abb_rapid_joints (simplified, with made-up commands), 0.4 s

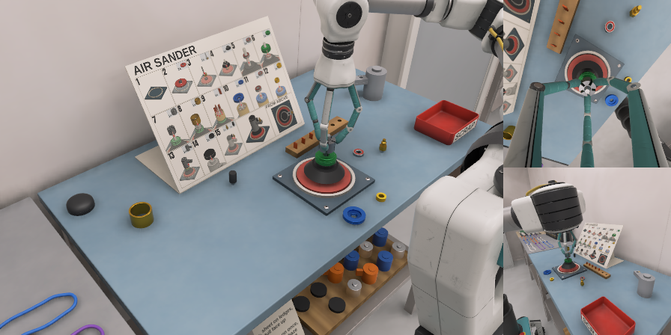R joints 107 53 -88 113 -80 97 61, 446 -173 117, 0 0 -100, -100 0 0, 31, tips 0 -21 199, 20 11 199, -19 12 200. Torso joints 282. Base. Camera -90 494 705, 60 -51 -62, -65 -76 -1
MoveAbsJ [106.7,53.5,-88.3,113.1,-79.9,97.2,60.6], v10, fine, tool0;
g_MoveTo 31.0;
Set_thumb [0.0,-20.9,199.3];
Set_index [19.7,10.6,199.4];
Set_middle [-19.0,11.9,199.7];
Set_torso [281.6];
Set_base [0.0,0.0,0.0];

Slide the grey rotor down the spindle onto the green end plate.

MoveAbsJ [105.2,53.9,-88.8,113.7,-81.4,95.9,60.6], v40, fine, tool0;
g_MoveTo 16.1;
Set_thumb [0.0,-15.4,197.7];
Set_index [12.7,7.6,197.4];
Set_middle [-12.6,8.5,198.1];
